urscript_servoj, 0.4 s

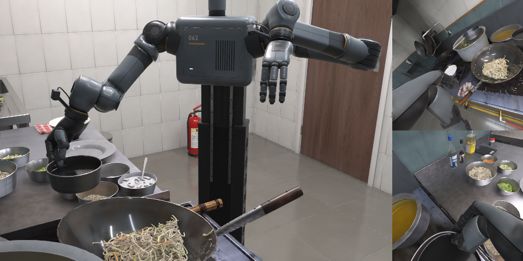R joints 29 35 -23 94 18 -96 150, 666 -310 207, 62 24 -75, -25 -84 -47, 0, tips 15 34 123, 23 46 123, 6 51 126, -13 49 121. L joints 23 80 -7 143 65 -88 59, 481 237 398, 0 0 -100, -100 0 0, 96, tips 17 13 122, 29 -106 123, 6 -107 125, -18 -107 121. Torso joints 792. Camera 1516 314 636, -91 -25 -32, -26 97 -1
servoj([0.5091, 0.6086, -0.4076, 1.6373, 0.3089, -1.6773, 2.6145]) # right
rq_move(255) # right
set_thumb([0.015, 0.034, 0.123]) # right
set_index([0.023, 0.046, 0.123]) # right
set_middle([0.006, 0.051, 0.126]) # right
set_ring([-0.013, 0.049, 0.121]) # right
servoj([0.4046, 1.3882, -0.1189, 2.4875, 1.1302, -1.5305, 1.0299]) # left
rq_move(0) # left
set_thumb([0.017, 0.013, 0.122]) # left
set_index([0.029, -0.106, 0.123]) # left
set_middle([0.006, -0.107, 0.125]) # left
set_ring([-0.018, -0.107, 0.121]) # left
set_torso([0.792])

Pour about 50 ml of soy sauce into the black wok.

servoj([0.6552, 0.4829, -0.5174, 1.5199, 0.2959, -1.6673, 2.6272]) # right
set_thumb([0.021, 0.067, 0.107]) # right
set_index([0.022, 0.028, 0.113]) # right
set_middle([0.006, 0.037, 0.118]) # right
set_ring([-0.013, 0.044, 0.119]) # right
servoj([0.3980, 1.3887, -0.1119, 2.4907, 1.1311, -1.5302, 1.0302]) # left
